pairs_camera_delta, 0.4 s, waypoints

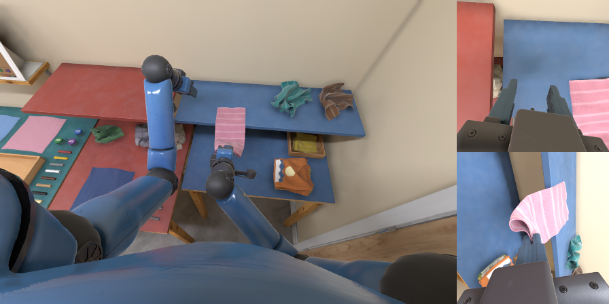R -3 -10 711, 9 -43 90, 5 -90 -44, 3. L -157 -232 744, 16 -4 99, 96 24 -14, 49. Base. Camera 1754, 0 -52 -86

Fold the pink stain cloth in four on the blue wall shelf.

R: position x=+4 y=+16 z=-9 rotation rx=-7.4 ry=-0.7 rz=+0.8 grip=-2 | L: position x=+0 y=+0 z=+1 rotation rx=-0.1 ry=+0.0 rz=+0.0 | base forward=+0 left=+0 turn_left=+0.0
